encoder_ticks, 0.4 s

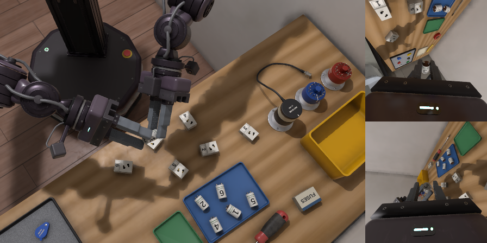R joints 75 0 -83 69 -20 1 -35, 562 316 205, 25 92 -31, 22 -36 -91, 36. L joints 41 101 -53 128 -17 -19 57, 539 346 191, 86 -12 -50, 44 67 59, 20. Torso joints 668. Camera 762 350 883, -34 7 -94, -1 100 8
2906,2043,1105,2828,1818,2060,1646,36,2512,3197,1445,3506,1855,1827,2700,20,668

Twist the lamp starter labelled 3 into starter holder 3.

2903,2037,1101,2824,1823,2061,1639,0,2512,3197,1445,3507,1855,1827,2700,0,668
